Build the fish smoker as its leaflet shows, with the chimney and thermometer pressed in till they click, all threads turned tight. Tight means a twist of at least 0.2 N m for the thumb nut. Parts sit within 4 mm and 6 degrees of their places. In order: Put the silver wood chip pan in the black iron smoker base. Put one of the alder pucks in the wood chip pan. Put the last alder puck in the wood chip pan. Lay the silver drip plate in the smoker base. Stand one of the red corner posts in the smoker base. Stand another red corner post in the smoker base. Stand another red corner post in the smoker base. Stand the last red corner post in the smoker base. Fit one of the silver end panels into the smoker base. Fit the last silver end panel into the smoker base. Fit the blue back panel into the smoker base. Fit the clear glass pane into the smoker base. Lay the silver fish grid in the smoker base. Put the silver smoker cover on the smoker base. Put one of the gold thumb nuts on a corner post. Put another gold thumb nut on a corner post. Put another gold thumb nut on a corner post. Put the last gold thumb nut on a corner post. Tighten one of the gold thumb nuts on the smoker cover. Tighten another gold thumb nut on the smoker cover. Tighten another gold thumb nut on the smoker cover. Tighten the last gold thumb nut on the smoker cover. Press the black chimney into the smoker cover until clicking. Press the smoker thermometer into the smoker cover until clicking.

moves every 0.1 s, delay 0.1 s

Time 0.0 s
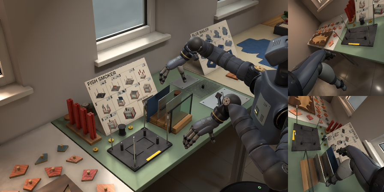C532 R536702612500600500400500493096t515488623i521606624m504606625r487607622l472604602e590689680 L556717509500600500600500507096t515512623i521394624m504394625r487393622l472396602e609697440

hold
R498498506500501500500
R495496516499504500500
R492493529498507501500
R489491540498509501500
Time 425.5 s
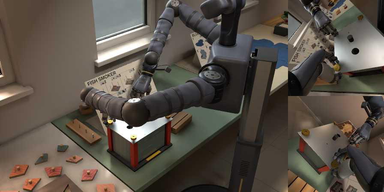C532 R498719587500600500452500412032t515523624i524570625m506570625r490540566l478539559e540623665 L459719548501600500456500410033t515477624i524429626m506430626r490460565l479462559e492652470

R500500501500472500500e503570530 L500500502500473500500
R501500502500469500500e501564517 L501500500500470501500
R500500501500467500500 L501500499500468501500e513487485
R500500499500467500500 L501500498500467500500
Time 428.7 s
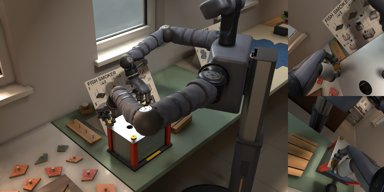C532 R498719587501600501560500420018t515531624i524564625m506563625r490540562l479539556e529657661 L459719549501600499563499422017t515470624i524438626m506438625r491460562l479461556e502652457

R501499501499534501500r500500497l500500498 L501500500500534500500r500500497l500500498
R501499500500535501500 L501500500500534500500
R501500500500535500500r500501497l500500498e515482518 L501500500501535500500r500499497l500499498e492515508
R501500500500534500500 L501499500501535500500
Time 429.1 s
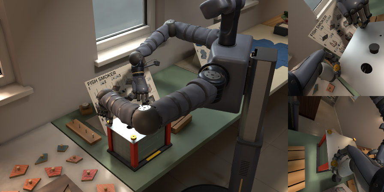C532 R498719587501600501513500401018t515530624i524564625m506562625r491540559l479540554e536653671 L459719549500600499517499401017t515470624i524438626m506438625r491460559l479460554e501652459

R501499500500532500500e508466504 L501499500500532500500
R501499500500530500500t501512497r499501499l500501499e504456495 L501500500500530500500i498508498r499499499l500499498
R501500500500528501500 L501500500500528500500
R501500500500523501500t501510497i499495498m500495498r499501499l500501499 L500499500500523500500
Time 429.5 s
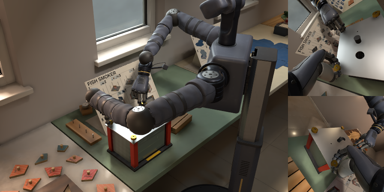C532 R498719588501600500466501406018t515530624i524564625m506562625r490541557l479541552e540639673 L459719549500600500470500405017t515470624i524439626m506438625r490459557l478459552e496657464

R501499500499519500500t501508498i499496499m500496499r500501499l500501499 L500500500500519500500t502486496r500498499
R501500500500517499500e500486491 L500500500500517500500
R502500499500522499500r500501499e502522514 L500499500500522500500
R501500500500529500500m500496498r500501499e502545525 L500499500499529500500
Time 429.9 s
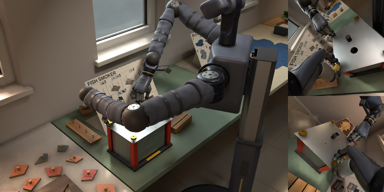C532 R498719587501600501441501419018t514530624i524563625m506563626r490542556l478542551e540624666 L459719549500600500443501418017t516470624i524438626m506438625r490457556l478459551e492658471

R500500501500535500500t503511497m500494497 L500500501499534501500
R500500500500542500500t503512497i499495498 L501500501500541501500e484500535
R500500499500549500500t502512497i499493498m500493497 L501500500500548500500t499487496m500504498e484495540
R500500499500553501500 L500500500500551500500
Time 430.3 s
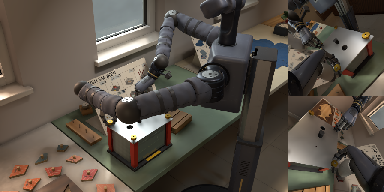C532 R498719587501600500407501464018t515530624i524564625m506562625r490543556l478542551e538640672 L459719549500600500408500461017t517471624i524438626m506439625r490457556l478459551e486659483

R500499499501553501500i499494498m500494498e472514461 L500500501499552500500e490496538
R500500499501553500500 L500500501499552500500
R500500499501551499500e477508456 L500500501500550500500e494487527
R500499499501546500500e483504462 L500500501500545501500e496478520
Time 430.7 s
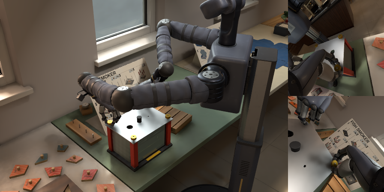C532 R498719587500600499408500540018t514530624i523563625m506562625r490543556l478542551e528647657 L459719549500600500407500537017t517471624i524438626m506439625r490457556l478459551e481657498

R500499499501539500500 L500500501500539501500t498486496m500504499
R500499500501530499500 L500500501500530500500e499488510
R500500500500522499500 L500500501500521500500
R500500500500513500500 L501500501500512501500
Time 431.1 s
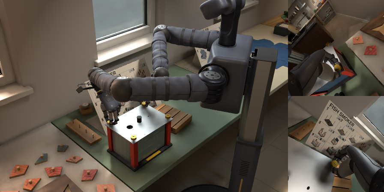C532 R498719587499600500441500580018t513530624i523563625m506562625r490543556l478542551e522650644 L459719549501600500438500579017t516470624i524438626m506438625r490457556l478459551e480650505

Rt504513496i499495499 Le500494502
hold
hold
R500499500500494499500t503511497i500496498m500496498 L501500501500493500500t498490497i499507497
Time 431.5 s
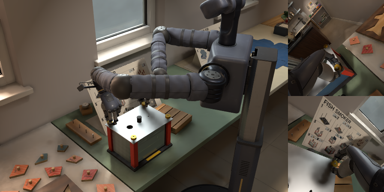C532 R498719587499600500447500585018t514530624i523563625m506562625r490543556l478542551e522652643 L459719549500600500444500583017t516470624i524438626m506438625r490457556l478459551e480648506

R500499500500486499500t501504499i500498499m500498499 L501500501500485500500t499496499i500503499m500502499
R500500500500477499500t499499500i500501500m500501500 L501500501500477501500t500501500i500499500m500499500
R500499500500469500500t499498500i500502500m500502500e508486521 L501500501501469501500t501502500i499498500m500498500
R500500500500459500500t499497500i500503500m500503500 L500500501501459501500t501503500i499497500m500497500
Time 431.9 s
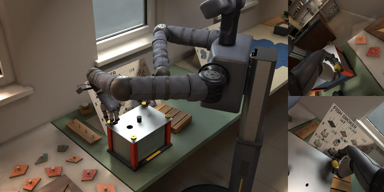C532 R498719587500600499427500568020t514528624i523564625m506563625r490543556l478542551e523650646 L459719549500600499425500566020t515472624i525436626m506437625r490457556l478459551e480650505

R501500500500452500500t500496500i500504500m500504500e518485536 L500500500500452500500t500504500i499496500m500495500e503505480
R501500501500449499500t500495500i500504500m500507500r500499502l500499501 L500500499500448500500t500506500i500492500m500493500r500502503l501502502
R501499501500447499500t501497500i500503500m500505500r500498506l501498505e527488542 L500500499500447500500t499504500i500494499r500502506l500502505e507502464
R501499501500446500500i500502500r500499504l500498504 L500500499500446500500t500501500i500497499r500501504
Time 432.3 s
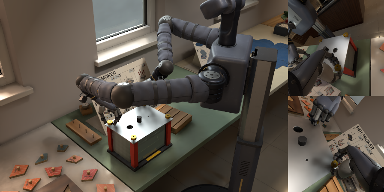C532 R498719587501600500400501503030t514524624i523569625m506569625r490542557l478541551e530644660 L459719549500600499400500499031t515477624i524430626m506431625r490458557l479460552e481652497

R501500501500447500500r500499507l501498504e525483529 L500500499501447501500m501499500r500500503e514499455
R500500501499454500500l500499504 L500500499501454501500i500501500r500500502l501500502
R500499500499461500500r500499505e509472501 L500499499501461500500
R500500500499466499500l500500503e501459483 L500500499501466500500r500500502l500500502
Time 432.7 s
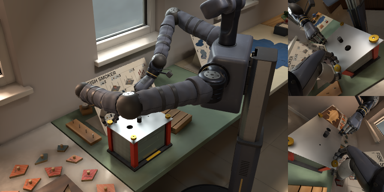C532 R499719587500600501424501435032t514523624i523570625m506571625r490540564l479539557e539636672 L459719549500600499426499433033t515477624i523429625m506429625r490459562l479461556e486652480

R498499501499474500500 L500500499501473500500r500500502l500500502
R496498500499482501500e500494496 L501500499501480500500r500500502
R498499500500484500500e501527515 L501500500500482500500r500500502l500500502
R500501501500478499500e502553526 L500500501500479500500
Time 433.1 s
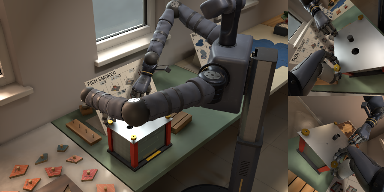C532 R498719587500600500452500412032t514523624i523570625m506571625r490540566l478539559e540625667 L459719548500600500456500410032t515477624i523430625m507429625r490459564l479461558e492652470

R500501502500472500500e502564523 L500499502500473501500r500501501
R501500501499469500500e500563512 L501500500500470501500
R500499500500469500500 L501500499500469500500l501500500e512489486
R500500500500468500500 L500500498500469500500
